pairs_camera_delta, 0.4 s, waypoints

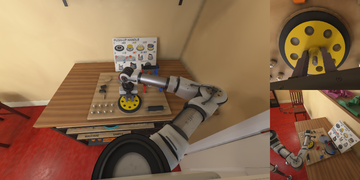R -38 70 636, 1 67 75, 100 -6 4, 29. Base. Head -4 49. Camera 575, 0 -66 -75

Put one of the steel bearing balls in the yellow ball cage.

position x=+0 y=+0 z=+0 rotation rx=+0.0 ry=+0.0 rz=+0.0 grip=+13
